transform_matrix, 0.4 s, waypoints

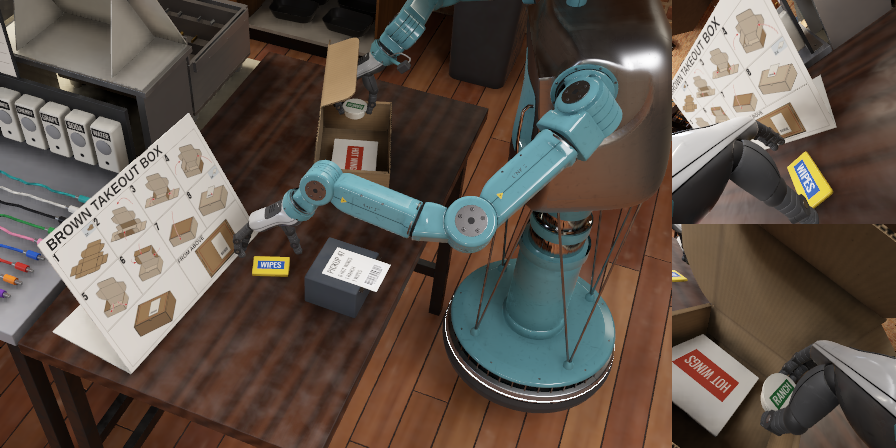R 519 -77 880, 0 14 -99, 100 1 0, 47, tips 15 13 124, 22 75 125, 4 75 125. L 663 347 837, -1 0 -100, -100 -7 1, 96, tips 16 9 124, 21 -102 125, 4 -103 125. Base. Camera 467 1506 2078, 4 -71 -71, -100 -7 2
right matrix: -0.013 1.000 -0.004 0.519 0.989 0.014 0.145 -0.077 0.145 -0.002 -0.989 0.880; gripper: 0.047; thumb: 0.015 0.013 0.124; index: 0.022 0.075 0.125; middle: 0.004 0.075 0.125
left matrix: 0.069 -0.998 -0.006 0.663 -0.998 -0.069 0.000 0.347 -0.001 0.006 -1.000 0.837; gripper: 0.096; thumb: 0.016 0.009 0.124; index: 0.021 -0.102 0.125; middle: 0.004 -0.103 0.125
base: 0.000 0.000 0.000

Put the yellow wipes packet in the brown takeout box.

right matrix: -0.004 1.000 -0.002 0.522 0.989 0.005 0.145 -0.077 0.145 -0.001 -0.989 0.818; gripper: 0.033; thumb: 0.016 0.027 0.123; index: 0.021 0.066 0.124; middle: 0.004 0.070 0.124
left matrix: 0.061 -0.998 -0.004 0.663 -0.998 -0.061 0.001 0.346 -0.001 0.004 -1.000 0.796; gripper: 0.082; thumb: 0.015 0.001 0.124; index: 0.021 -0.096 0.126; middle: 0.004 -0.095 0.125
